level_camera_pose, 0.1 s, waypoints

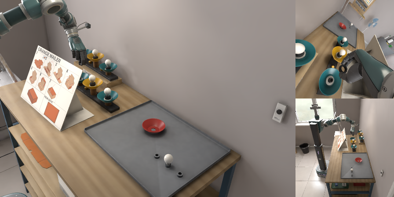R -346 610 1384, -1 100 -1, 55 0 -83, 25, tips 15 25 124, 23 64 125, 6 65 125, -10 42 58, -22 41 53. Base. Camera 787, 2 52 86, 100 -3 0
R414653596499600499555500417025t500500500i500500500m500500500r500500500l500500500 B500500500

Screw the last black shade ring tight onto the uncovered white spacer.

R414652596500600499555500416010t500505499m500498499r500499503l500499502 B535509500
